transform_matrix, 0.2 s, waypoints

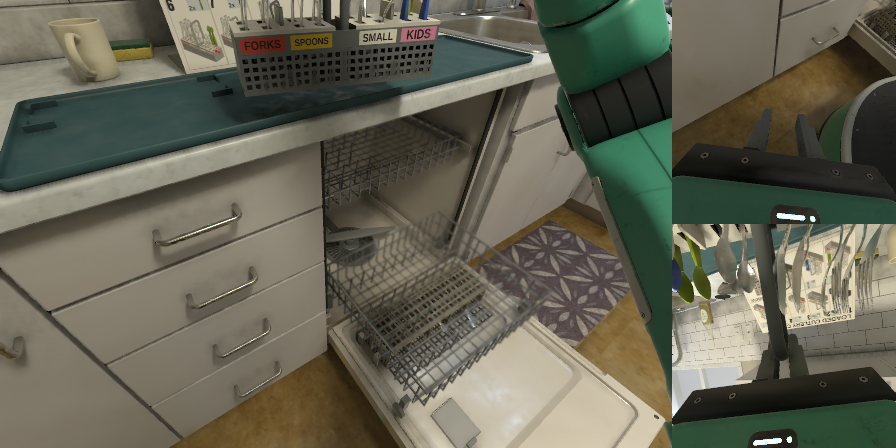R 649 -27 1186, 89 24 -37, -27 96 0, 12. L 129 432 410, 72 -20 -66, -26 -97 1, 31. Base. Head -3 41. Camera 137 -3 1108, 75 -4 -66, -6 -100 0
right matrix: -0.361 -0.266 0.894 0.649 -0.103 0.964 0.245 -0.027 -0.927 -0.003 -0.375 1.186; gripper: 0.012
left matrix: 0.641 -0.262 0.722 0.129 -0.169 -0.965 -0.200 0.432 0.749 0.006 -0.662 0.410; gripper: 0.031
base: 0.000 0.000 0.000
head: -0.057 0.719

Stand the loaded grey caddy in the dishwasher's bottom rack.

right matrix: -0.345 -0.340 0.875 0.625 -0.123 0.940 0.317 -0.083 -0.930 0.002 -0.367 1.188; gripper: 0.000
left matrix: 0.640 -0.262 0.722 0.129 -0.169 -0.965 -0.200 0.432 0.749 0.006 -0.662 0.410
